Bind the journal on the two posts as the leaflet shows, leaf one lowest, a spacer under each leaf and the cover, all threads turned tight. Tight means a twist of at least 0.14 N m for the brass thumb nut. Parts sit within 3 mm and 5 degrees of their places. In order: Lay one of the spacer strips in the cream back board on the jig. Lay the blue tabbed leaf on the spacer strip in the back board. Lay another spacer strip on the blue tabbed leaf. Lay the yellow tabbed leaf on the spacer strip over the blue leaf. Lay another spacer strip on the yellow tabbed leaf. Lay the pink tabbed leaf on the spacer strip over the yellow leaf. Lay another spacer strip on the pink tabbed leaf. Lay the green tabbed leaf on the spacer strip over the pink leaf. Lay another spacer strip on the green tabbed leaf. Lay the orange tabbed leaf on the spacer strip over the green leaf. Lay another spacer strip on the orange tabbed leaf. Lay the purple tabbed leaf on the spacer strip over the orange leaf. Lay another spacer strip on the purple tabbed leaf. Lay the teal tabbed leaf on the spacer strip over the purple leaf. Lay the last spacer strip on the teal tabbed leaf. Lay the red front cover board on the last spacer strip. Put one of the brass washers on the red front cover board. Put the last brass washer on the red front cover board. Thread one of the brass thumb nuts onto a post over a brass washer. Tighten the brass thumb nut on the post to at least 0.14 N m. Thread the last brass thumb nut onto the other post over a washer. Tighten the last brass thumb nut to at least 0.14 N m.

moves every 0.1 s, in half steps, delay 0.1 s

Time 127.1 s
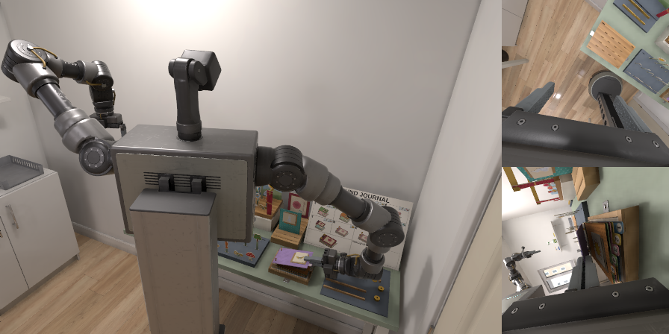C526 R562729501411521540519598492003e609647451 L361628550500600500600500493110e334539496

hold
hold
hold
hold
R508500496
R524500489
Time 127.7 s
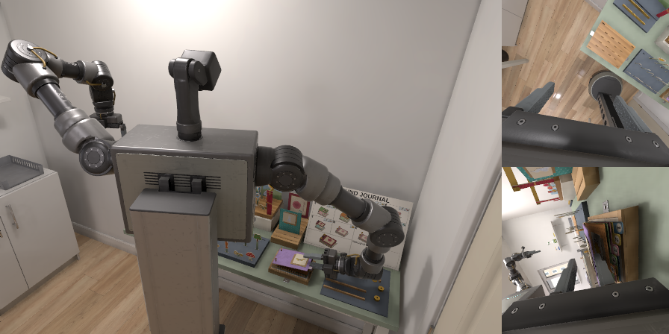C526 R562729501411521540519598492033e609647451 L361628550500600500600500493110e334539496

R539498483500500498497
R547498481
R550502490494500488500
R554506502487500470500
R560506514479500455500
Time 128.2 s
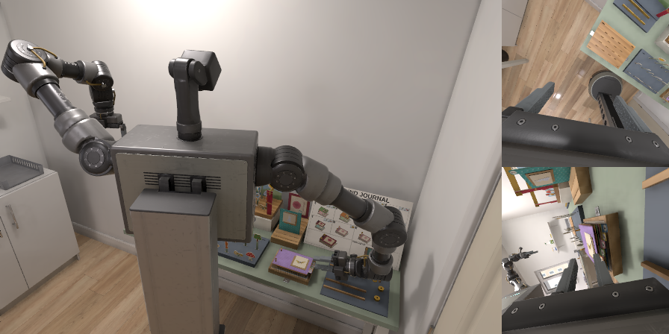C526 R573729498412528539525596489030e610645449 L361628549500600500600500493110e334539496

R566508514476500449500
R570508512476500447500
R572508510476498445500
R570510510474498445500
R572512512474498445500
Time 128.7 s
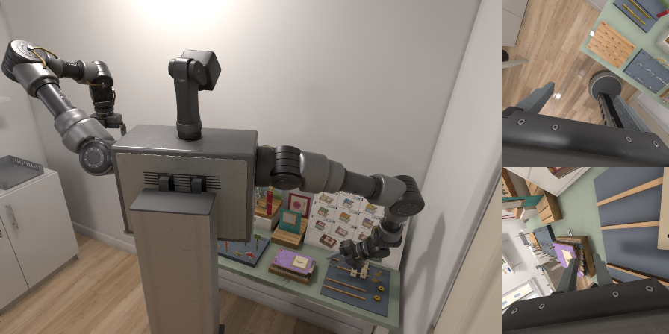C526 R590731502435571529565571472030e619622456 L361628550500600500600500493110e334539496

R572514512474498445500
R574514514476500445500
R572514516476500445500
R570512516476500447500
R564510516479500453500
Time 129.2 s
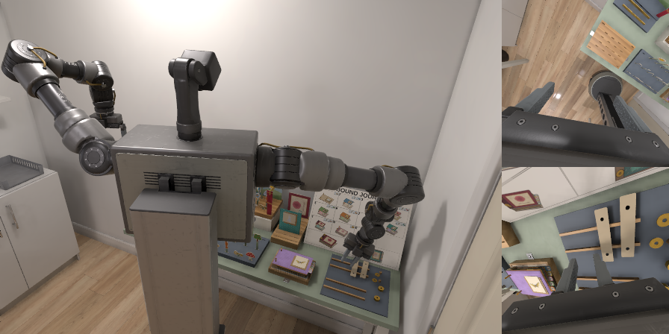C526 R608734504473595512587530462030e620615461 L361628550500600500600500493110e334539496

R548506512483500463500e491508544
R528504509489500478500
R512502506496500490500
hold
hold
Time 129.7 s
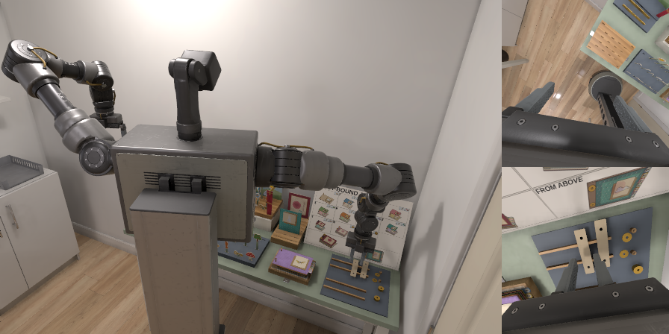C526 R618736507500600500592500460030e619617469 L361628550500600500600500493110e334539496

R498500500500500500500
hold
hold
hold
hold
R500516500
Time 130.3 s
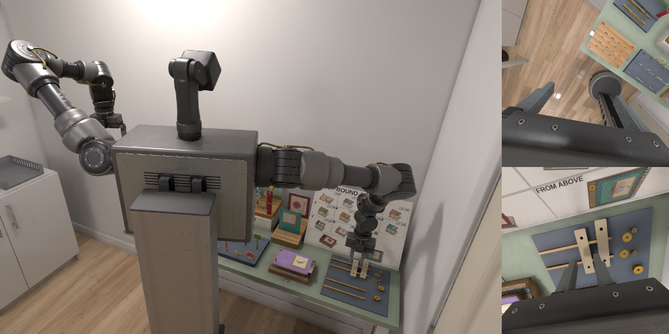C526 R618736507500600500592500460030e619617469 L361628550500600500600500493110e334539496

R500532502
R500538502
R502534502
R500524500
R498514500
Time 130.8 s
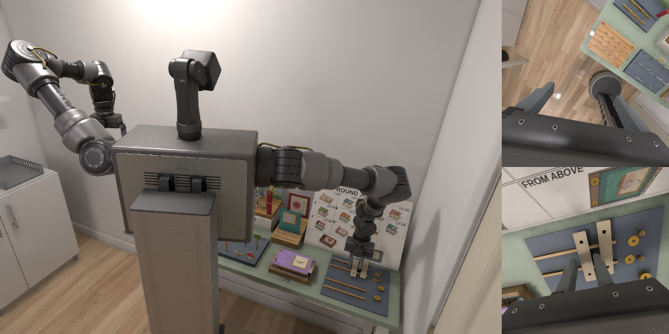C526 R618743507500600500592500460030e617622472 L361628550500600500600500493110e334539496

hold
hold
hold
hold
R500500500500500500486
hold
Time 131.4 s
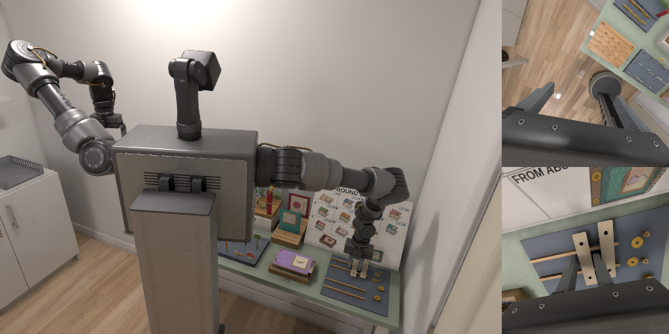C526 R618745507500600500592500460030e616623473 L361628550500600500600500493110e334539496

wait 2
R500498500
R500498500500500500493
R500484500500500500504
R498462500
R482442501
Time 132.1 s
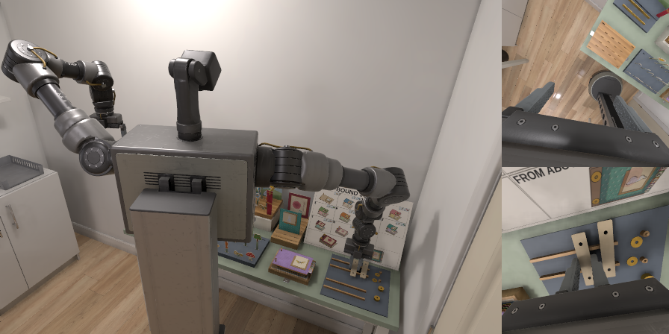C526 R618744507500600500592500460021e616622472 L361628550500600500600500493110e334539496

R450432504
R416444505
R388470508
R376494510e489512538
R372502510
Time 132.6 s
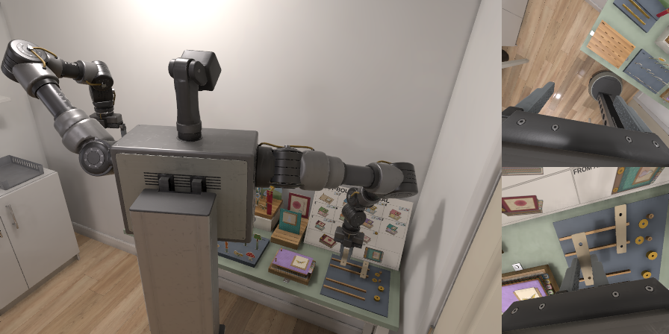C526 R603730508500600500592500460021e619615469 L361628549500600500600500493110e334539496

R370502512
R370502508
R372502508
R372502508
R376502510e441540588
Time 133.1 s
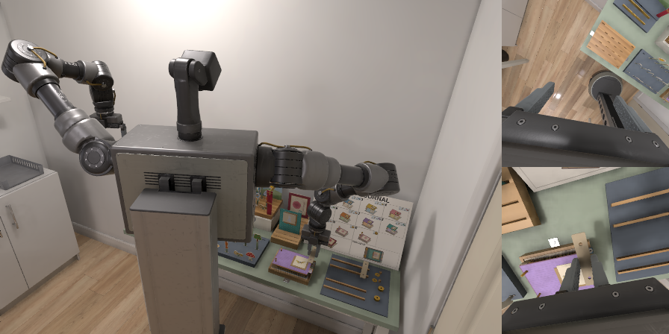C526 R569731510500600500592500460021e612624484 L361628550500600500600500493110e334539496

R384502510
R408500509
R436500504
R464500501
R484500499
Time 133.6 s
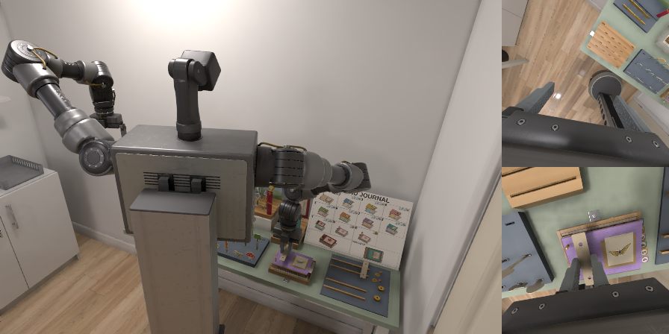C526 R543731513500600500592500460021e597633503 L361628550500600500600500493110e334539496

R494500500
hold
R500500500500502500500
hold
hold
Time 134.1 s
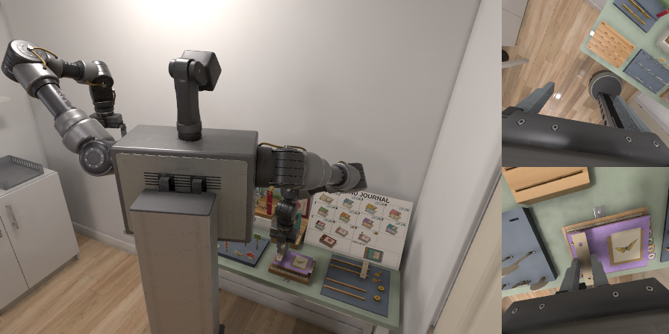C526 R540731512500600500592500460021e595634504 L361628550500600500600500493110e334539496

hold
R494502502
R486502506
R484502507
R486502508
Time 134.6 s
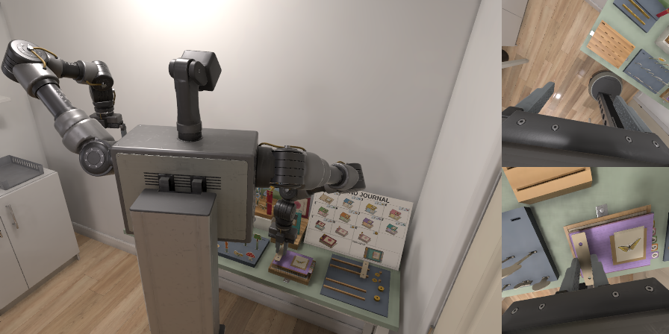C526 R539731513500600500591500460021e594634505 L361628550500600500600500493110e334539496

R490502506
R494502502
R498504500
R500506500
R500508500
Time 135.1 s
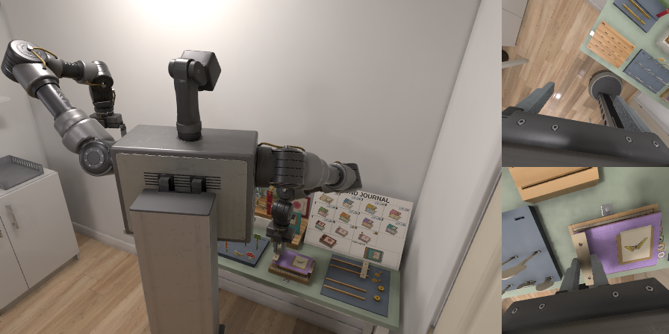C526 R537732514500600500591500460021e592635507 L361628550500600500600500493110e334539496

R500510500
R500512500
R500514500
R500514500
R500512498
